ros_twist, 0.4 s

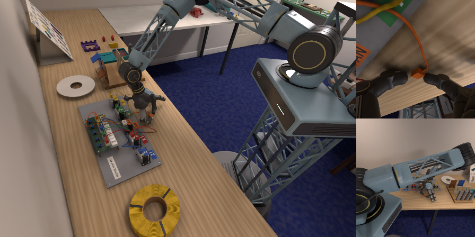R 596 -135 7, -37 4 -93, -32 -94 8, 30, tips 0 -27 158, 30 125 156, 0 26 160, -30 124 157. Base. Camera 601 589 762, -14 -68 -72, -99 7 12

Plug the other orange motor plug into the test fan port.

twist: {linear: {x: 0.002, y: 0.000, z: 0.007}, angular: {x: 0.00, y: 0.00, z: 0.00}}
gripper: {position: 0.032}
thumb: {thumb_x: 0.000, thumb_y: 0.001, thumb_z: 0.001}
index: {index_x: 0.000, index_y: 0.000, index_z: 0.000}
middle: {middle_x: 0.000, middle_y: 0.000, middle_z: 0.000}
ring: {ring_x: 0.000, ring_y: 0.000, ring_z: 0.000}
cmd_vel: {linear: {x: 0.000, y: 0.000}, angular: {z: 0.000}}
